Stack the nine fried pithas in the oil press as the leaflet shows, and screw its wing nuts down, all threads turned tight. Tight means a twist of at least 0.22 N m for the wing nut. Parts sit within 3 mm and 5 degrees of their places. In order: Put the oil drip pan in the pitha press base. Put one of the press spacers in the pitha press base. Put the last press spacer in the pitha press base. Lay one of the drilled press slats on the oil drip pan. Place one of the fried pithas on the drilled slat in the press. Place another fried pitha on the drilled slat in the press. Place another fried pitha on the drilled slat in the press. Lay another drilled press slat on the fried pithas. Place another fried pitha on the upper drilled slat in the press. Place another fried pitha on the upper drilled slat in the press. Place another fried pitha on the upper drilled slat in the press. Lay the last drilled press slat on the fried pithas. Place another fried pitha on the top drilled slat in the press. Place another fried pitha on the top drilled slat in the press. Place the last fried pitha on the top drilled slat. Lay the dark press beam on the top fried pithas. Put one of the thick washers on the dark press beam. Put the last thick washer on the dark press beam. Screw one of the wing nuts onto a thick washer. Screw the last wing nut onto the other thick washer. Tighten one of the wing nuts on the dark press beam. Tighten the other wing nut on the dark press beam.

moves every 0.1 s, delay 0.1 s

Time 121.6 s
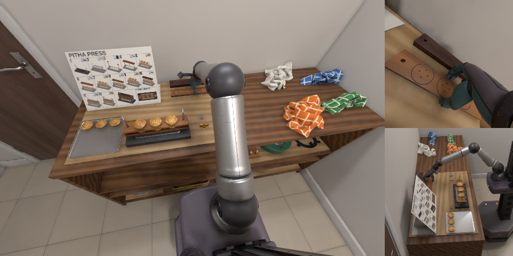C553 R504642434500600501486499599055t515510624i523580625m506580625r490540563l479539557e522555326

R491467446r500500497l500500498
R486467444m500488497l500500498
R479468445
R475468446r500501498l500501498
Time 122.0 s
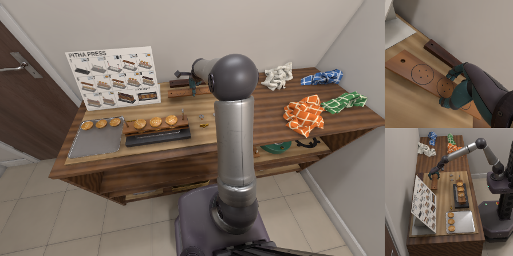C553 R501631418499600502486498599054t515510624i523580626m507580625r490540559l479539554e521543311

R471468448499499500500
R468468449
R466469451r500501499l500501499
R464470452
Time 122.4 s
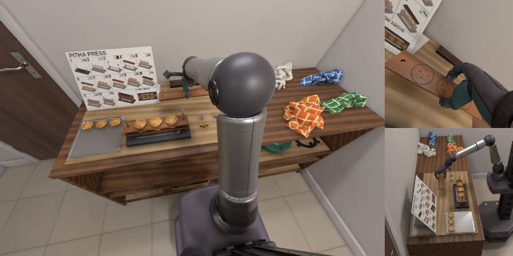C553 R491621400499600502485498599054t515510624i523580626m506580625r490541558l478540552e520535293

R462471453
R460472454r500501499l500501499
R458473454
R457474456
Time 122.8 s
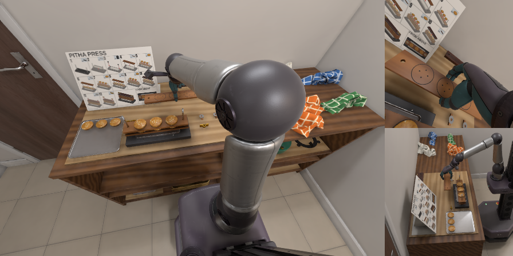C553 R476610382499600502485498599054t515510624i523580626m506580625r490542556l478542551e522531278

R457476457
R457479459
R463487465500499500500
R471495473
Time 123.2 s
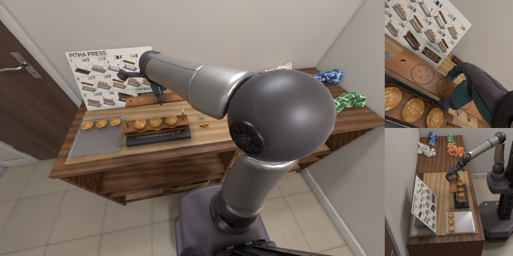C553 R463603370500600502485498599054t515510624i523580626m506580625r490542556l478542551e523530274

R483500484
hold
hold
R501499499
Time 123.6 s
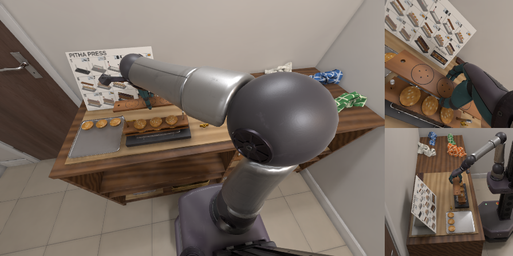C553 R455602363500600502484498599054t515510624i523580626m506580625r490542556l478542551e522530273

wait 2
R505500492500500501500
R508502485
R511503479500499502500
R511503478
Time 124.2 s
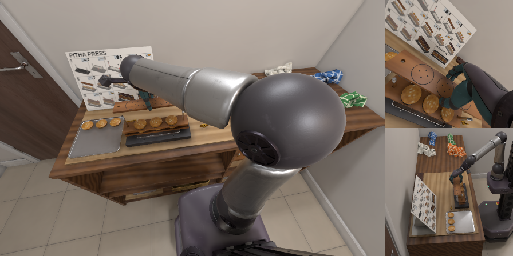C553 R456602361499600501484499599054t515510624i523580626m506580625r490542556l478542551e524530272

R510504481
R508505485
R505505491
R503504496
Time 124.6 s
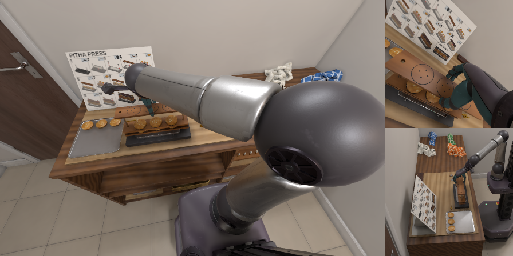C553 R459604354498600501484498599054t515510624i523580626m506580625r490542556l478542551e530529267

R502503499
R501503499500500501500
R502504499
R502504499
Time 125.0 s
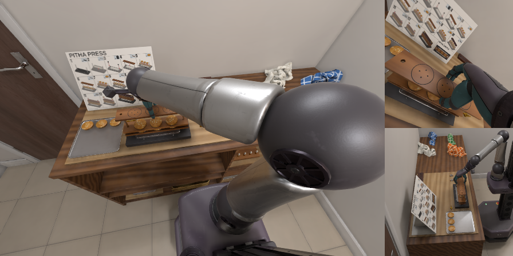C553 R459606353498600501483498599054t515510624i523580626m506580625r490542556l478542551e530529267

R502503500
hold
hold
R501499499
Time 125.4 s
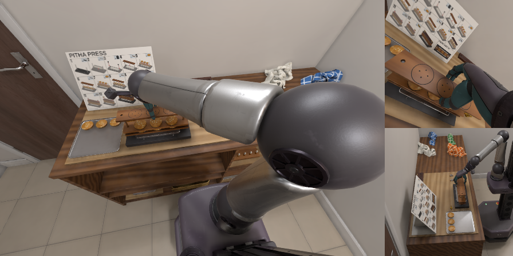C553 R459607353497600501484498599054t515510624i523580626m506580625r490542556l478542551e530529268

hold
R501499499501500500500
R501502498505500501500
R502505496509500502500
R502507496509500502500
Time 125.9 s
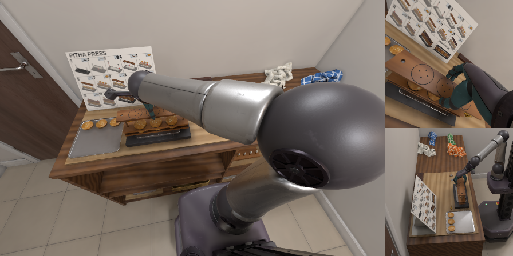C553 R459607353497600503484497599054t515510624i523580626m506580625r490542556l478542551e530529267

R502507497
R501507498
R501507498
R501506499
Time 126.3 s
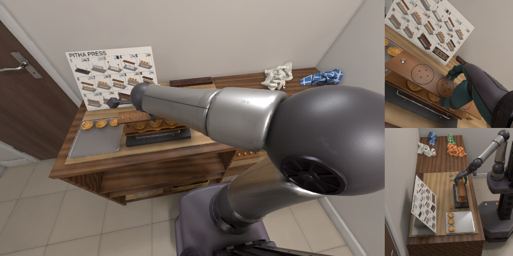C553 R459610353495599511484488598054t515510624i523580626m506580625r490542556l478542551e531529266

R501506499
hold
hold
hold
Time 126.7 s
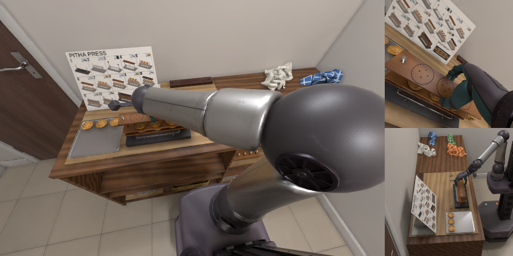C553 R459612353495599511484489598054t515510624i523580626m506580625r490542556l478542551e530529267

Rt500523497i500488498r499501500
hold
R501500499499500500500
R501506500495500499500
R501513502491499498500
R501519502491499498500
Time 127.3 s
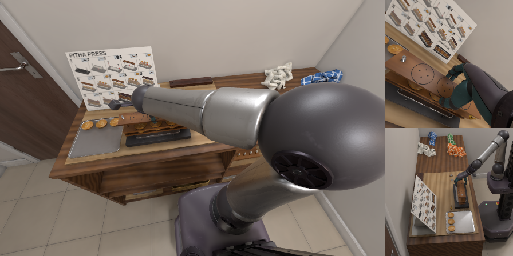C553 R459613353496600508484492598054t515511624i524580625m506580625r489543556l478542551e530529267

R501520501
R501515500498500500500
R501509499
hold
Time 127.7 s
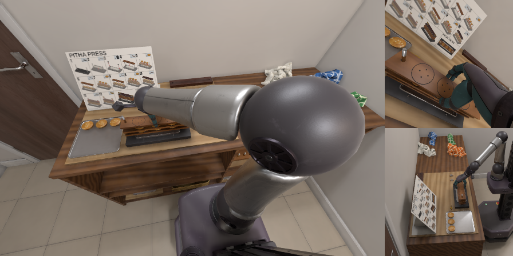C553 R459620353497600501484499599054t515510624i524580625m506580625r489543556l478542551e526530270

R501501499t500517498i500492499m499491498
R501501500t500506500i500497500m500497500
Rt500499500i500501500m500501500
Rt500497500i500503500m500503500
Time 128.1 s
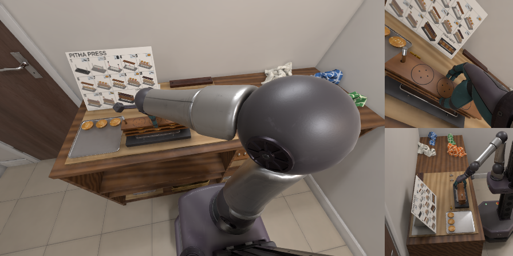C553 R459621353497600501484498599057t515509625i524580625m506580625r489543556l478542551e525530271

Rt500496500i500505500m500505500
Rt500496500i500507500m500507500r500499502l501498504
Rt500499500i500505500m500505500r500498506l500499503
Ri500502500m500502500r500499504l501498505
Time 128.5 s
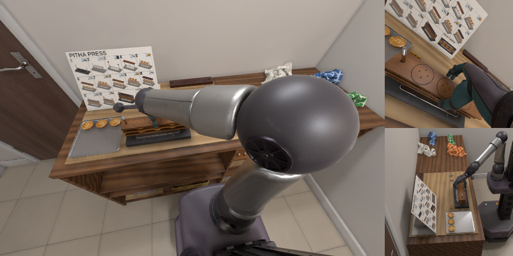C553 R459621353497600501483498599067t515505625i524587625m506587625r490542557l478541552e525530271

R501498500l500499503
R498488503500499500500t500501500r500500502
R493477507500498500500r500499505l501499504
R478472517500494500500t500506500i499497500m500497500
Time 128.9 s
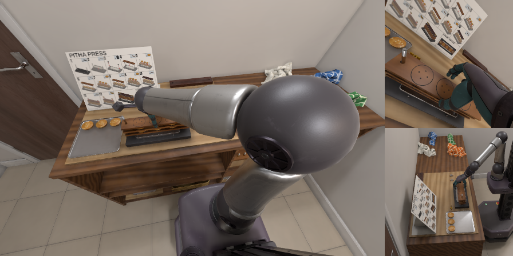C553 R458619354497600501483498599067t515506624i524588625m506587625r490541562l478539556e525530271

R463476526500490500500t501514500i499493500m500493499r501500500l501500500
R447484529500486500500t501522498i499489499m500489498r500500497l501500497
R439491525500484500500t500497500i500501500m500501500r500500501l500500501
R435498518500483500500r500500502l500500502
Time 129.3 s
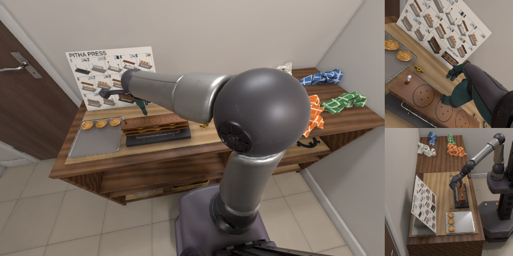C553 R445611362498600501471499596042t516522624i523579625m506579624r490540563l479539557e519531276

R433504511501482500500r500500502
R433509505501481500500r500500501
R433513501501481500500
R433516498500482500500
